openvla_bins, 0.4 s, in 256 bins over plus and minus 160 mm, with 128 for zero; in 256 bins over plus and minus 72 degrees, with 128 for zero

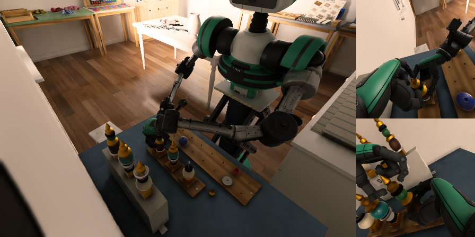R -88 117 834, 34 83 -44, -93 24 -27, 33, tips 15 20 124, 24 69 125, 6 69 125, -10 43 56, -22 42 51. L -82 69 788, 11 57 82, 84 38 -38, 20, tips 17 -22 107, 17 -71 107, 7 -44 68, -10 -41 60, -21 -39 55. Base. Camera 702, 1 -76 -66

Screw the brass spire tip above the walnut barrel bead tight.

128 128 128 128 128 128 48 128 128 128 128 128 128 128 128 127 128 128 128 128 128 128 128 129 128 128 78 83 56 128 128 127 128 128 128 127 128 130 128 128 129 128 128 130 128 128 128
